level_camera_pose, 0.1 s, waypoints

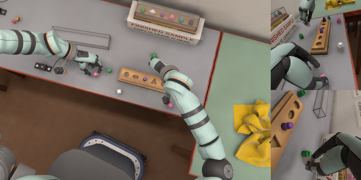R 92 1006 247, 26 91 33, -79 0 62, 1, tips 13 30 105, 13 50 106, 6 37 55. L -155 1019 219, 14 88 -45, -95 0 -30, 14, tips 13 -21 104, 13 -58 105, 6 -36 62. Base. Camera 1070, 0 99 15, 100 0 0
R523752312526591533421500562001t500500500i500500500m500500500 L461755305514588455405500470014t500500500i500500500m500500500 B500500500

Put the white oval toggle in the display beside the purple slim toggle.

R518752310533591526439500579000t500509497i501492498m500500498 L461755305515588455405500470013
